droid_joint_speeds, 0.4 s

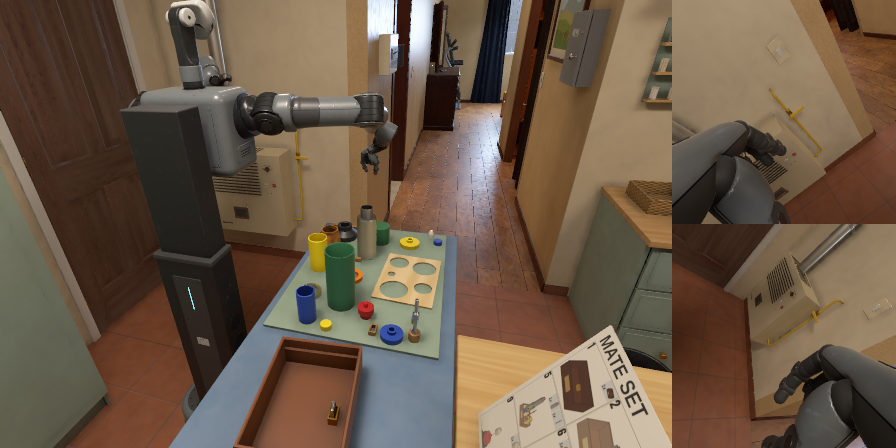R joints 33 89 -50 96 117 -36 -59, 574 -424 139, 18 -8 -98, 60 80 4, 20, tips 17 22 123, 26 71 125, 6 44 75, -13 40 66. L joints 42 60 -21 124 54 -97 51, 573 216 373, -1 0 -100, -100 0 1, 96, tips 17 13 122, 29 -106 123, 6 -107 125, -18 -107 121. Torso joints 798. Base. Camera -911 -746 663, 84 28 -46, 30 -95 -4

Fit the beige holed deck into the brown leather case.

[0.03, -0.07, -0.01, -0.08, -0.03, -0.04, 0.00, 0.79, 0.000, 0.000, 0.000, 0.000, 0.000, 0.000, 0.000, 0.000, 0.000, 0.000, 0.000, 0.000, 0.03, -0.03, -0.05, -0.07, -0.02, 0.02, -0.02, 0.00, 0.000, 0.000, 0.000, 0.000, 0.000, 0.000, 0.000, 0.000, 0.000, 0.000, 0.000, 0.000, 0.000, -0.008, 0.000, -0.152]
